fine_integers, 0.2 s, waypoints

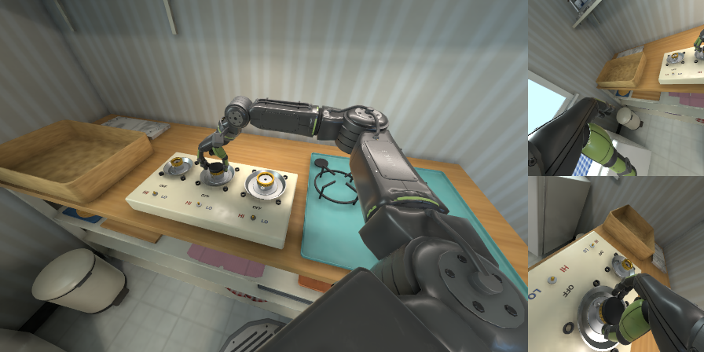R 572 -143 974, 0 -1 -100, 73 68 -1, 54, tips 15 12 125, 24 81 125, 6 81 125, -10 40 62, -22 39 57. L 304 389 1289, 0 0 -100, -100 0 0, 96, tips 15 12 123, 21 -106 124, 4 -106 125, -13 -107 122, -28 -104 102. Base. Head -32 43. Camera 92 -42 1361, 62 -38 -68, -52 -85 0
57166,-14339,97438,12529,28803,-188,5374,1513,1246,12454,2378,8108,12531,648,8131,12547,-973,4031,6244,-2157,3919,5677,30417,38858,128851,22202,-22198,1,9600,1503,1197,12309,2111,-10565,12424,395,-10618,12530,-1256,-10691,12154,-2814,-10438,10222,0,0,0,-5503,7502

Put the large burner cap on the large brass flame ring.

57168,-14322,97454,12527,28802,-186,5363,1536,1263,12456,2382,8168,12534,644,8180,12549,-973,4032,6484,-2156,3925,5904,30425,38847,128853,22212,-22208,1,9600,1502,1197,12309,2111,-10564,12424,395,-10618,12530,-1256,-10691,12154,-2814,-10437,10222,4,1,-1,-5499,7501
